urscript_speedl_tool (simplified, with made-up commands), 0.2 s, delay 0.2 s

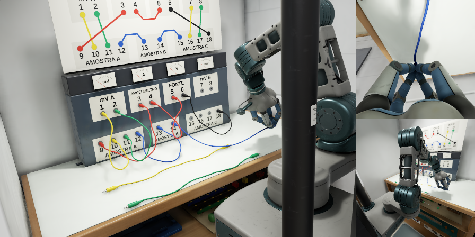R 321 367 1072, 37 88 28, 27 -39 88, 2, tips 0 -13 157, 12 0 157, 0 8 156, -9 0 155. Base. Camera 441, -3 28 96, 99 10 0

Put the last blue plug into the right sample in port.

speedl(in_tool([0.065, 0.010, -0.028, -0.24, 0.43, -0.55]), a=5)
rq_move(255)
set_thumb([0.000, 0.000, 0.000])
set_index([0.000, 0.000, 0.000])
set_middle([0.000, 0.000, 0.000])
set_ring([0.000, 0.000, 0.000])
set_base([0.000, 0.000, 0.00])
